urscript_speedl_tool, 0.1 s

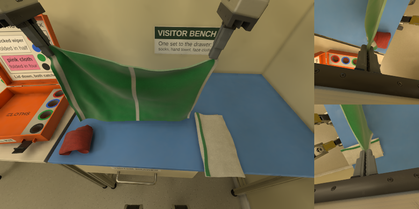R 149 151 316, -14 99 2, 14 0 99, 2. L -297 155 339, 15 99 1, 4 1 -100, 3. Base. Head 0 48. Camera 1295, 0 74 67, 100 0 0

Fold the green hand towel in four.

speedl(in_tool([0.000, -0.005, 0.004, 0.00, 0.00, 0.00]), a=5) # right
rq_move(245) # right
speedl(in_tool([-0.003, -0.003, -0.003, 0.00, 0.00, 0.00]), a=5) # left
rq_move(252) # left
set_base([0.000, 0.000, 0.00])
set_head([0.00, 0.00])
